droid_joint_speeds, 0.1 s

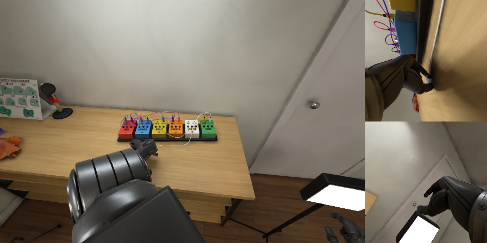R joints 55 60 -94 138 -49 -48 104, 440 -61 331, 68 46 -57, 47 32 82, 15, tips 13 20 105, 13 59 105, 5 36 62, -8 34 55, -18 32 50. L joints -16 33 23 65 -23 -66 44, 169 691 10, -64 30 -71, -39 -92 -4, 9, tips 11 -24 104, 13 -54 106, 6 -37 62, -9 -34 55, -18 -33 50. Torso joints 858. Base. Head 54 42. Camera 101 68 736, 43 61 -66, 81 -58 0

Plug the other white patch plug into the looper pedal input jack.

[0.00, 0.00, 0.00, 0.00, 0.00, 0.00, 0.00, 0.82, 0.000, 0.000, 0.000, 0.000, 0.000, 0.000, 0.000, 0.000, 0.000, 0.000, 0.000, 0.000, 0.000, 0.000, 0.000, -0.01, 0.00, 0.01, 0.03, 0.01, -0.02, -0.02, 0.96, 0.002, -0.016, 0.006, 0.005, 0.017, 0.002, 0.000, 0.000, 0.000, 0.000, 0.000, 0.000, 0.000, 0.000, 0.000, 0.000, 0.000, 0.000, 0.00, 0.00, 0.00]
